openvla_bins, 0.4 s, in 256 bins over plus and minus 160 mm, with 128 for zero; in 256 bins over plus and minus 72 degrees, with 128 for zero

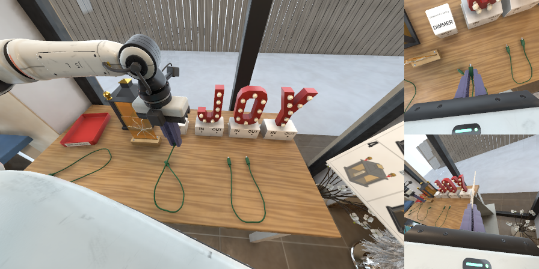R 629 54 201, -43 -23 87, 85 21 48, 3. L -88 23 445, 9 63 77, 97 13 -22, 12. Base. Head 21 48. Camera 487, 0 -67 -74

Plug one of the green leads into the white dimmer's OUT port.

128 128 128 128 128 128 0 110 116 212 142 110 127 1 128 128 128 128 128
